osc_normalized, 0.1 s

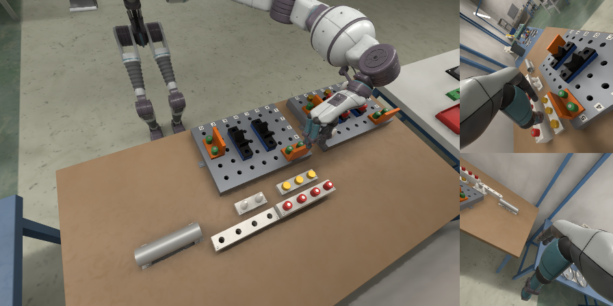R 543 -404 315, 0 0 -100, 100 0 0, 119, tips 21 -14 152, 30 130 154, 6 130 155. L 947 397 161, 34 -5 -94, 0 100 -5, 15, tips 21 -33 153, 23 -84 155, 8 -54 93. Base. Camera 1169 -41 674, -45 27 -85, 38 92 9

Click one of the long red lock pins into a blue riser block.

[0.000, 0.000, 0.000, 0.000, 0.000, 0.000, -1.00, 0.000, 0.000, 0.000, 0.000, 0.000, 0.000, 0.000, 0.000, 0.000, 0.078, -0.022, -0.011, -0.004, 0.006, 0.103, 0.74, 0.000, 0.000, 0.000, 0.000, 0.000, 0.000, 0.000, 0.000, 0.000, 0.000, 0.000, 0.000]
